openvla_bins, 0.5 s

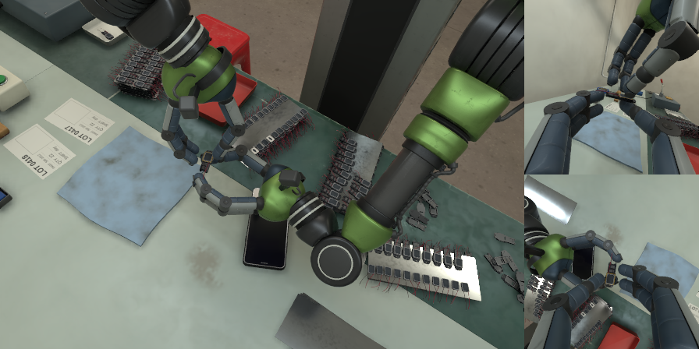R -83 -35 524, -4 75 66, -100 1 -8, 19, tips 0 -19 146, 12 18 146, -12 17 147. L -83 -4 548, -95 -29 -9, 22 -87 44, 21, tips 0 20 146, 12 -19 147, -12 -19 147. Camera 621, 9 -54 -84

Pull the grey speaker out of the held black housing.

128 131 125 128 146 163 40 128 128 128 128 128 128 128 128 128 128 128 128 128 128 128 43 128 128 128 128 128 128 128 128 128
